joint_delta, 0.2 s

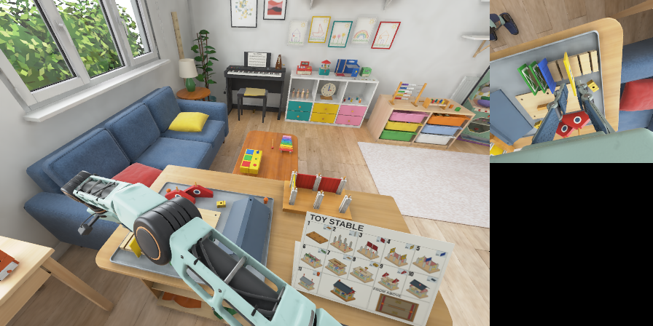R joints -66 76 17 32 -29 71 77, 320 658 152, 20 -1 -98, -2 100 -1, 20. Torso joints 444. Base. Camera 3 154 811, 75 17 -63, 22 -98 0

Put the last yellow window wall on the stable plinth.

R499508498500499487502500 B500500500
